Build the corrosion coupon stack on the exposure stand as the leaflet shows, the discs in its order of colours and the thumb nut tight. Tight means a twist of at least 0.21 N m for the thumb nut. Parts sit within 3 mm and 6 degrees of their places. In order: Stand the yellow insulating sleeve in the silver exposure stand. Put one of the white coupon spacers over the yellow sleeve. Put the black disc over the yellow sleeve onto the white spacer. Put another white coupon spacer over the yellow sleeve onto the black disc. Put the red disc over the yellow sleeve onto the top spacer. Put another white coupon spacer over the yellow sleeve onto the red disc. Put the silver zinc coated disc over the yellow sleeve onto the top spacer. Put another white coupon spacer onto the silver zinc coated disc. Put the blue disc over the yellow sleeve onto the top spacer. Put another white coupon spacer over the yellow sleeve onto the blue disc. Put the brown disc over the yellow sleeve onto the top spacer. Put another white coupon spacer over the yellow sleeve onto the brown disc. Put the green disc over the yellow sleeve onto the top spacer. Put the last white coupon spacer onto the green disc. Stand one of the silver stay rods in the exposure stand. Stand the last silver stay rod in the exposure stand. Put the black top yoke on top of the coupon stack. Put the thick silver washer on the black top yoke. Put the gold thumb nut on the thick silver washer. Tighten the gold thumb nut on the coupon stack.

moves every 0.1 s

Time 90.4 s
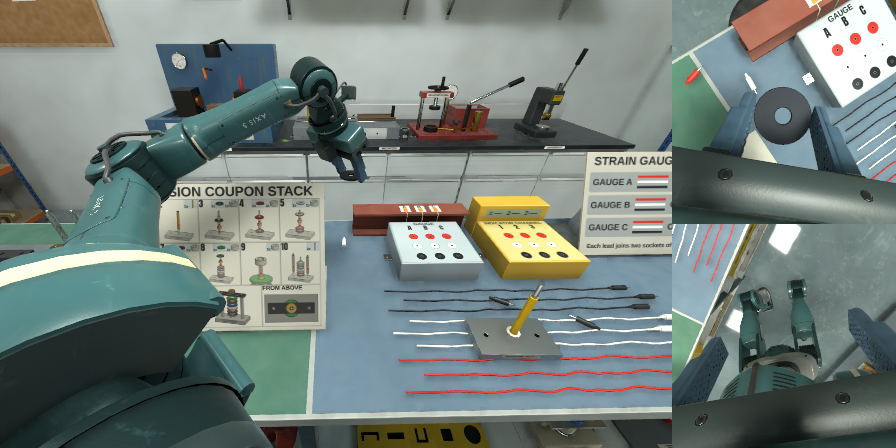C533 R574515266500600500573500431110e607494207 L513559390534587536573500432049e428539341 E544534

L547503474500500499500
L546504472500498499500
L544504471500496500500
L543505469500495500500
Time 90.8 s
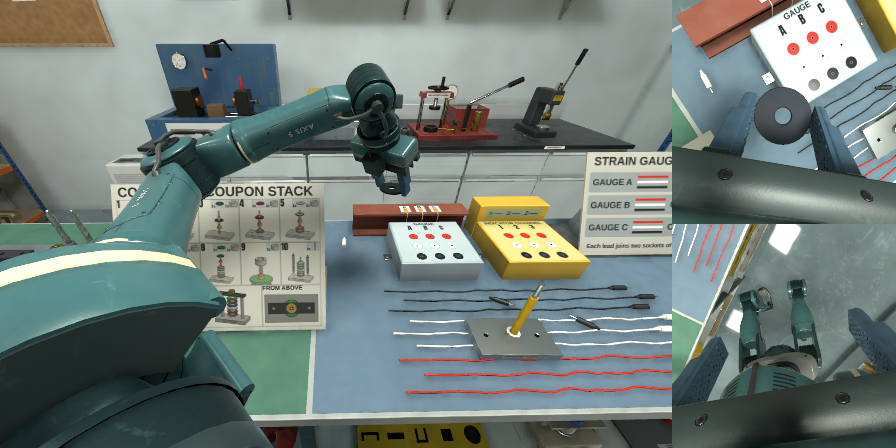C533 R574515266500600500573499431110e607494207 L533561377533587538576500435049e443539347 E544534

L542506468500495500500
L541507468500494500500e541498506
L541507467501494500500e544496503
L541508467501494500500e547496500
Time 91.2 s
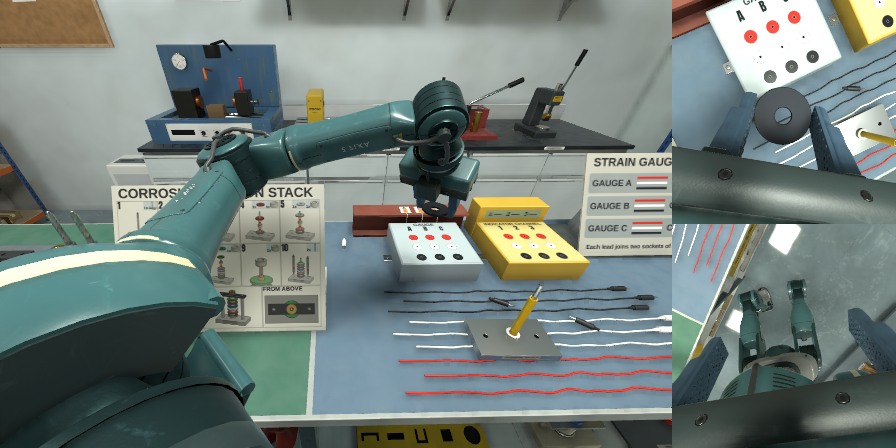C533 R574515266500600500573499431110e607494207 L552565362529587541581500442049e462539350 E544534

L540509467500494499500
L540510467500495499500
L540513467500496500500
L540515468500496500500
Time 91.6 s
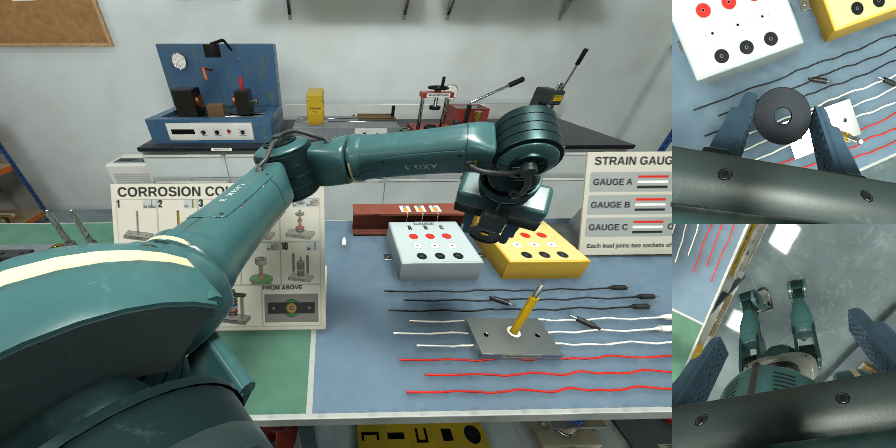C533 R574515266500600500573499431110e606494207 L570570348526587543586500448049e483539347 E544534

L539518469500497500500
L536519470500498499500
L532519472
L525515479
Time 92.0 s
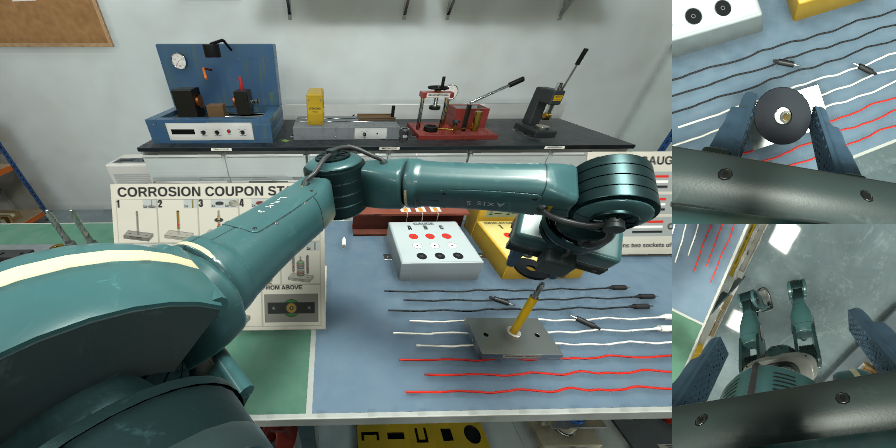C533 R574515266500600500573499431110e606494207 L585578336525587543587500451049e501542340 E544534

L517511487500500500500
L508506494
hold
hold
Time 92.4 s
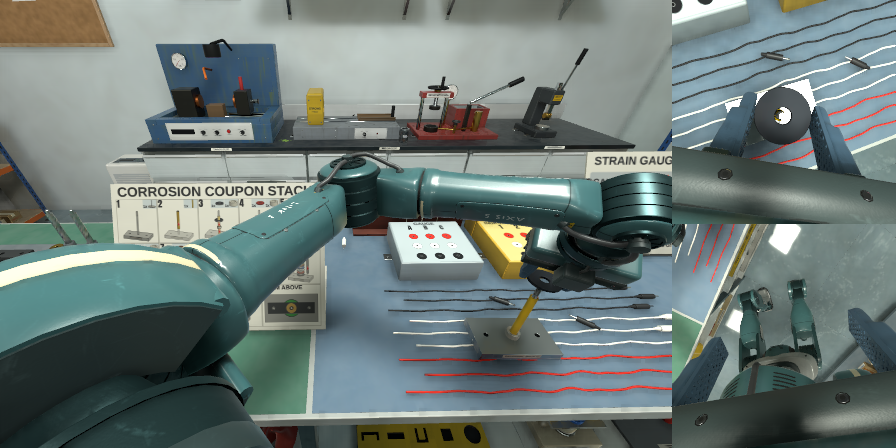C533 R574515266500600500573500431110e607494207 L588580333525587544587500451049e506543337 E544534

hold
L500508499
L500517499
L500521500
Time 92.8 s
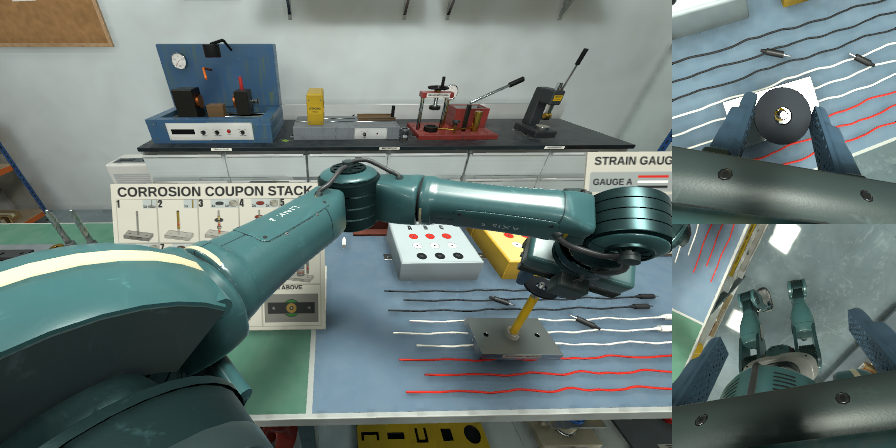C533 R574515266500600500573500431110e606494207 L588585333525587544587500451049e506545337 E544534

L500521500
L500520500
L500519500
L499527500
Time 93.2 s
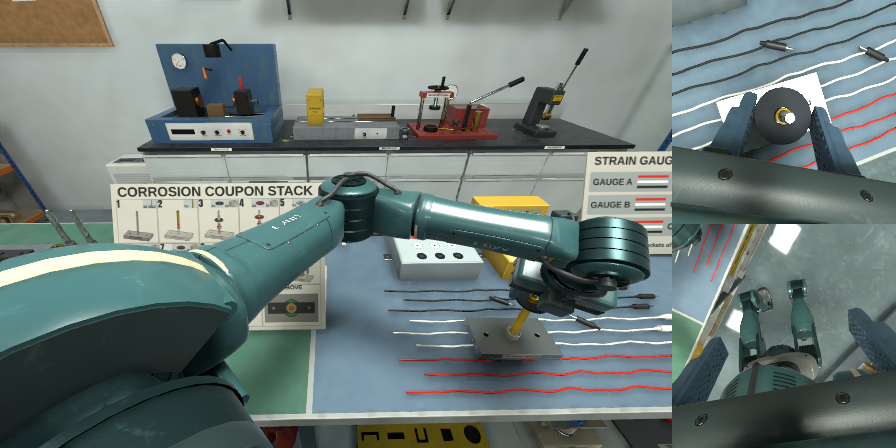C533 R574515266500600500573500431110e606494207 L588594333525587544587500451049e505550337 E544534

L499535499
L500538500
L500537499
L500529499
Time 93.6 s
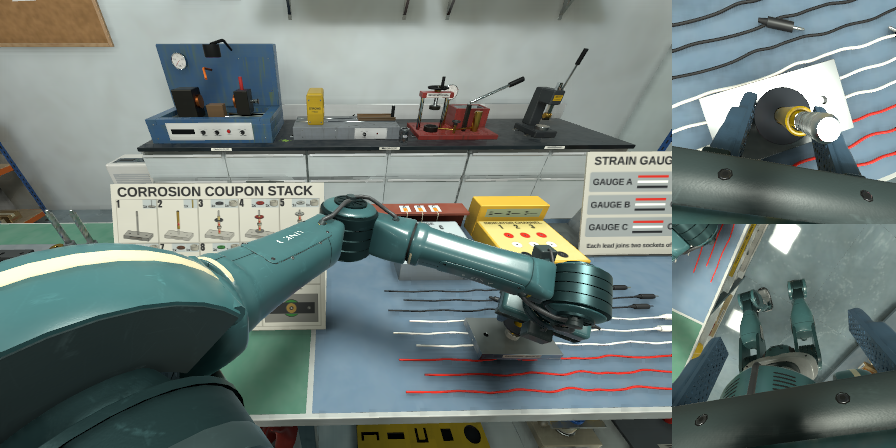C533 R574515266500600500573500431110e606494207 L588611333524587544587500451049e505558336 E544534

L500519500500500500514
L500508500
hold
hold
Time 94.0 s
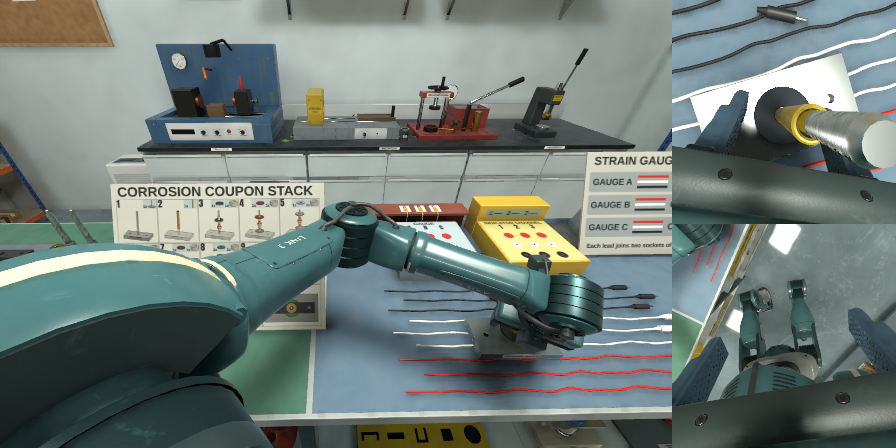C533 R574515266500600500573500431110e607494207 L588614333524587544587500451063e505560335 E544534

hold
hold
L500491500
L500480500
L500467501
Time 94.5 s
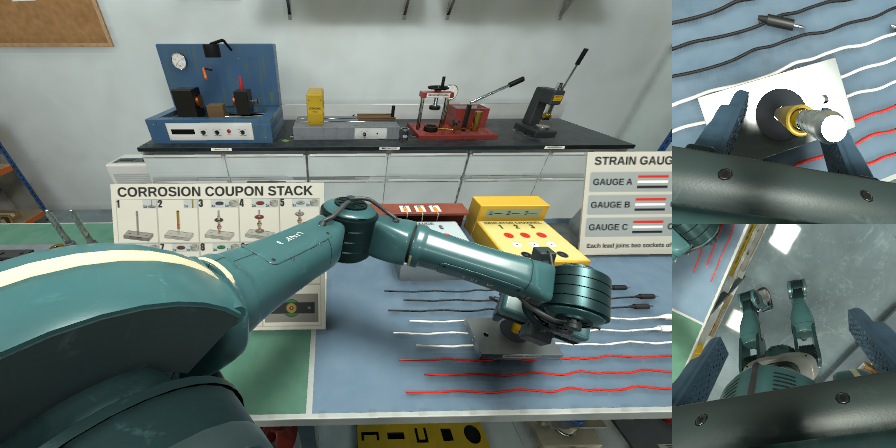C533 R574515266500600500573500431110e607494207 L588608333524587544587500451063e505558336 E544534

L500456501
L499449501
L497447503e498470505
L489450509
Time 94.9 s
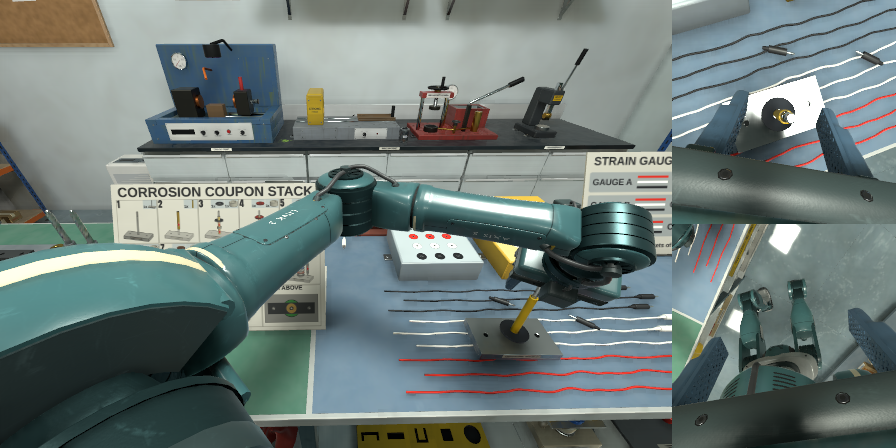C533 R574515266500600500573500431110e607494207 L587586334525587544587500451063e504547338 E544534

L479456517500499500500
L470467524500498500500
L464476530500498501500
L460484533499498501500
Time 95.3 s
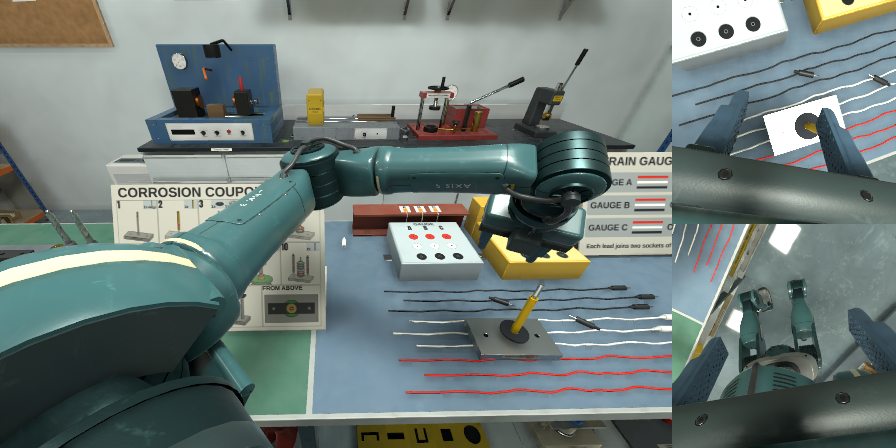C533 R574515266500600500573500431110e607494207 L573572345523587544588500453063e492540344 E544534

L458487533
L458489533500498500500
L459490533500498501500
L458490534499498501500
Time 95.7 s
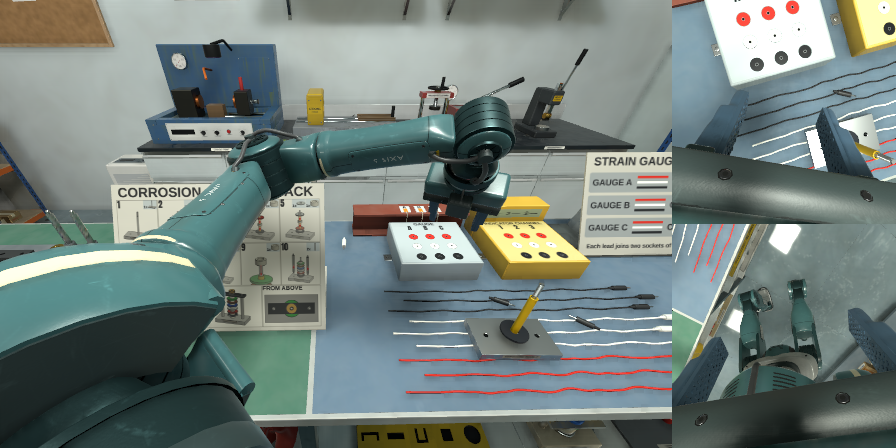C533 R574515266500600500573500431110e607494207 L554567360522587544589500455063e473539349 E544534

L458489534
L458490533500498501500
L458490532500497501500
L456491531500495500500
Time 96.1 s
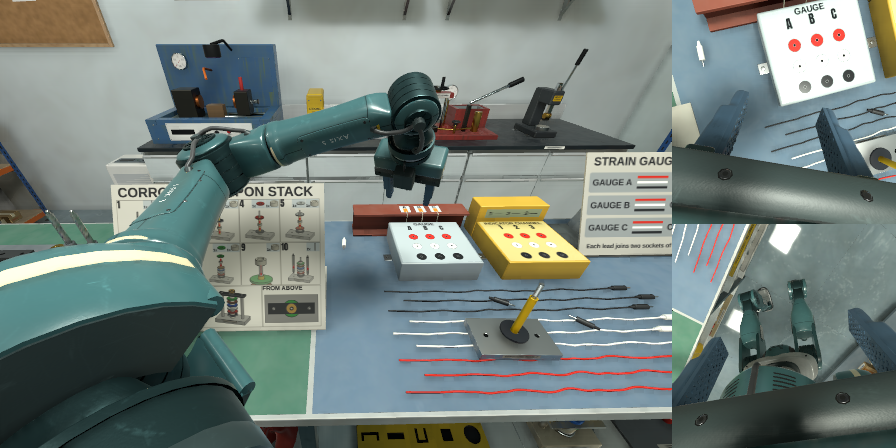C533 R574515266500600500573500431110e607494207 L535563374520587544591500459063e454539349 E544534

L455492531500494500475
L454494529500493500500
L453495528500491500500
L451496527500489500500
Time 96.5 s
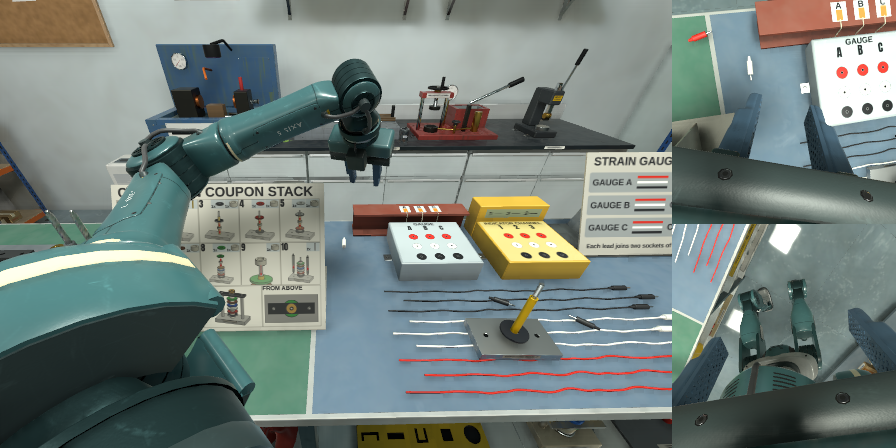C533 R574515266500600500573500431110e607494207 L514560387515587546595499470038e439539346 E544534

L451498526501488501500
L453499523501487501500
L457500519501487500500
L469501513501490500500
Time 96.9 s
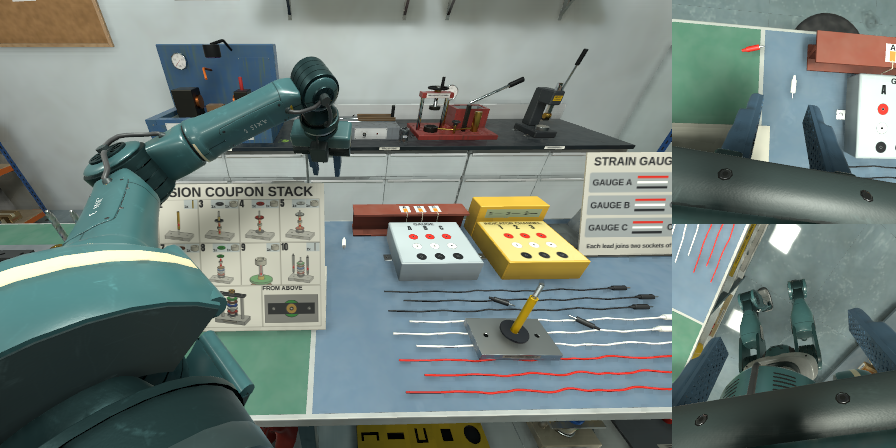C533 R574515266500600500573500431110e607494207 L494560396506587549599500489038e428540341 E544534

L478501509500493500500
L479501509500493500500
L473501510501491500500
L462502512501487501500
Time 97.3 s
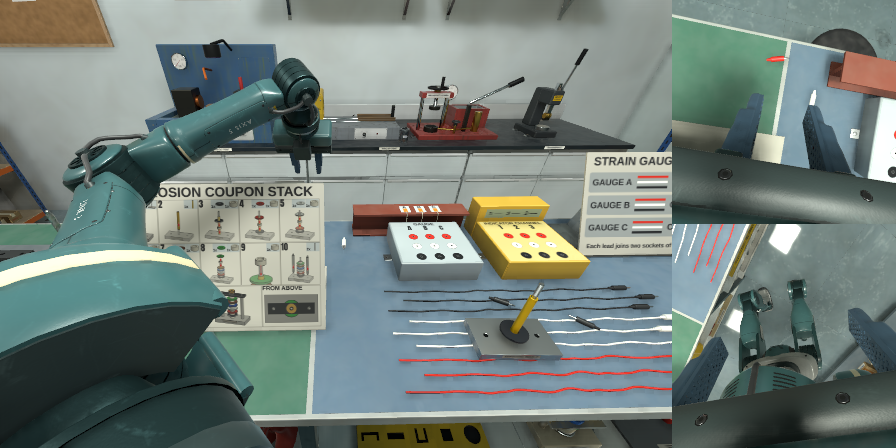C533 R574515266500600500573500431110e607494207 L482561401500586550600500501038e423540338 E544534

L452502514500484501500
L447503513500483500500
L445503511500482500500
L444503508500482500500
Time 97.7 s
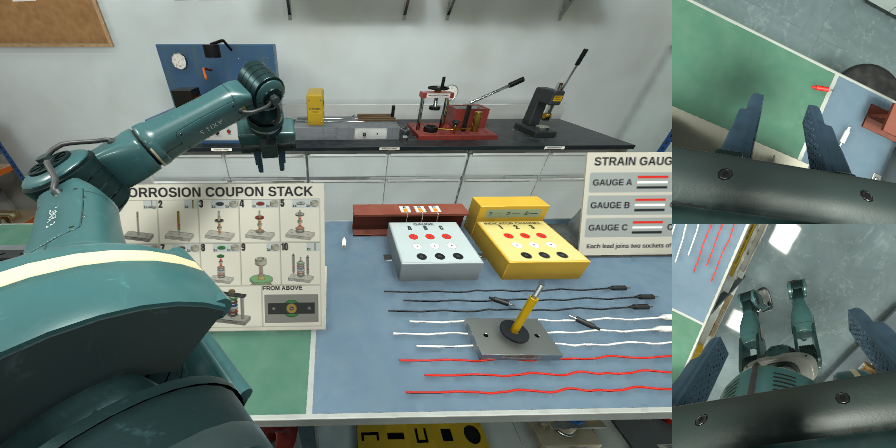C533 R574515266500600500573500431110e607494207 L459562406486587548596500528038e415540333 E544534

L445503506500482500500
L444503503500482501500
L444504501500482501500
L444504499500482500500
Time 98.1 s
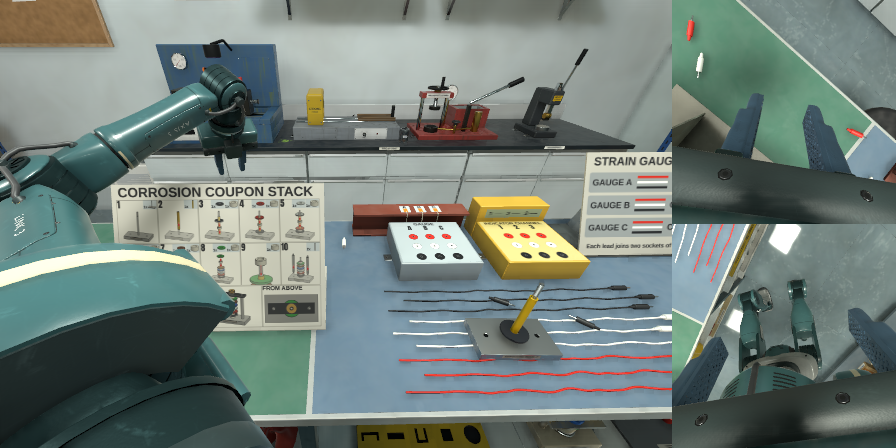C533 R574515266500600500573500431110e607494207 L434564407474587542585500553038e408539326 E544534

L444504497500481500500e487501487
L444504495500481500500e489503489
L445504495499482500500e491502490
L445504495499482500500e492501492
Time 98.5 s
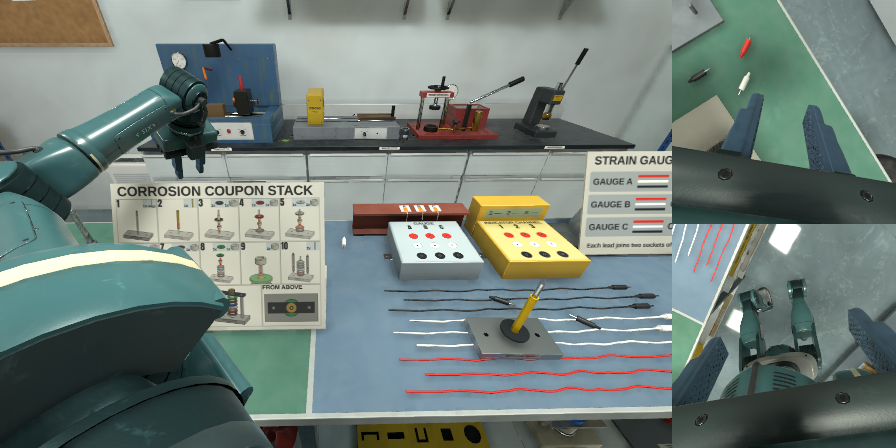C533 R574515266500600500573500431110e606494207 L408565405464588532566500575038e403540321 E544534

L445504495500482500500
L445504495500482500500
L446504495500482500500
L447505493500481500500
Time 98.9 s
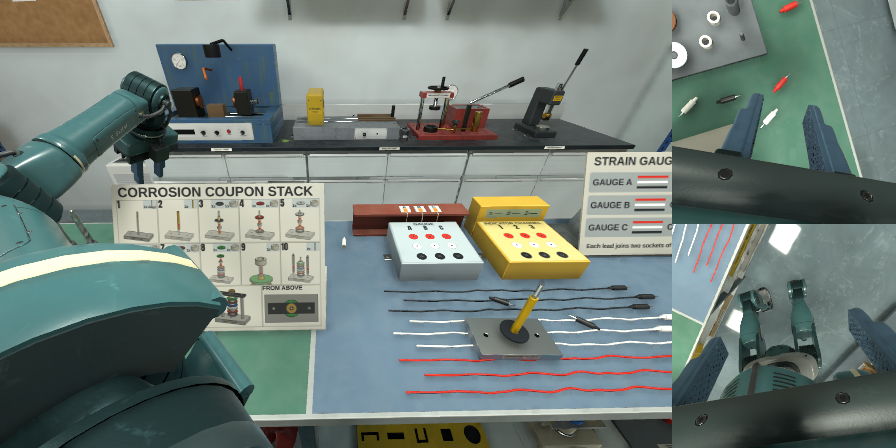C533 R574515266500600500573500431110e607494207 L384568402457588520542500591038e402540319 E544534

L448507489500481500500
L451509485500482500500
L455511481500482500500
L459514476500481501500
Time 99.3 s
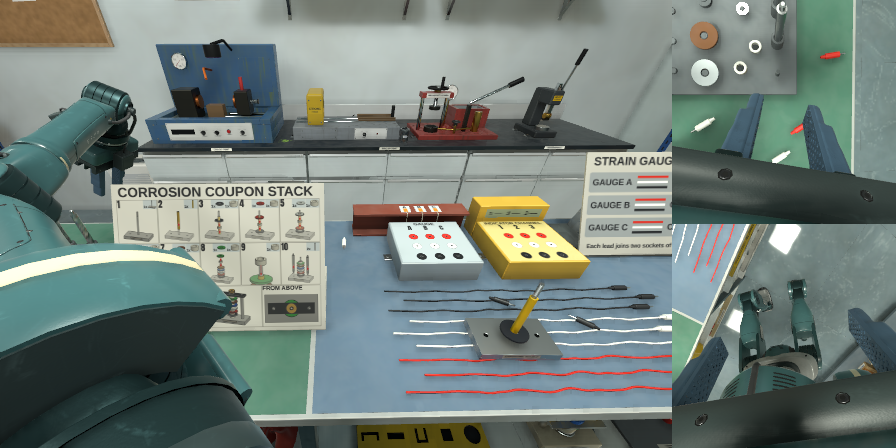C533 R574515266500600500573500431110e607494207 L363573395454588506515500599038e402539319 E544534

L462516472500481501500e493504491
L465519466501481501500
L470521462501482501500
L474522458500482501500
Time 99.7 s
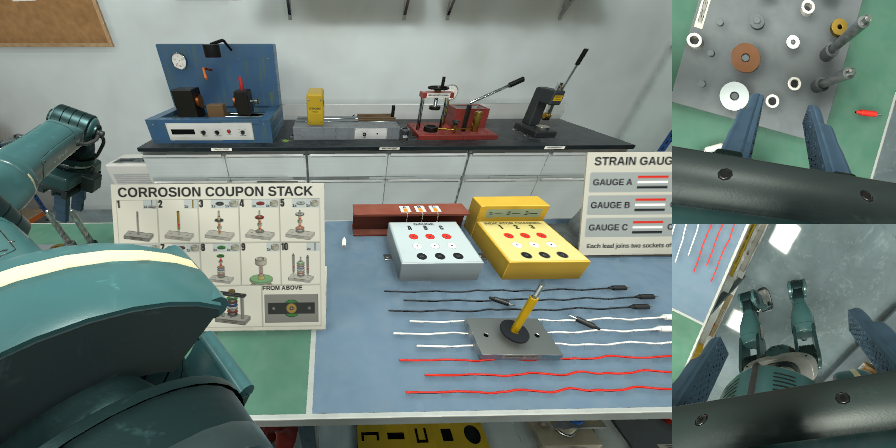C533 R574515266500600500573500431110e607494207 L348582379453588494486500599038e397540312 E544534

Re500500500 L477524456500483501500e486506475
L480525455499483501500e487507475
L481525454499483501500e489507475
L481525455500484501500e490508474
